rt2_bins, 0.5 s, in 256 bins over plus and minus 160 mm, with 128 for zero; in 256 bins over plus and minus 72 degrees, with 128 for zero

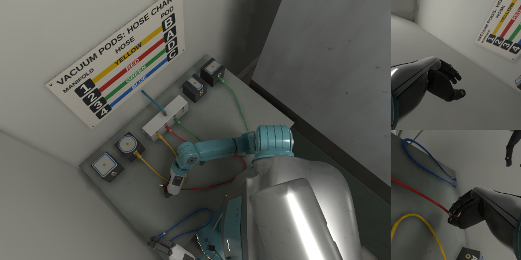R 365 -156 83, 43 -4 -90, 13 99 2, 9, tips 15 34 124, 24 56 126, 7 59 125. L 374 55 270, 89 -25 -39, -31 32 -89, 25, tips 15 -26 124, 24 -67 126, 6 -67 125. Base. Camera 251 -6 1181, 1 -35 -94, -100 -4 1

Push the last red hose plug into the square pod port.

0 198 134 123 128 127 102 255 128 128 128 128 128 128 128 128 128 128 128 128 128 128 128 187 128 128 128 128 128 128 128 128 128 128 128 128
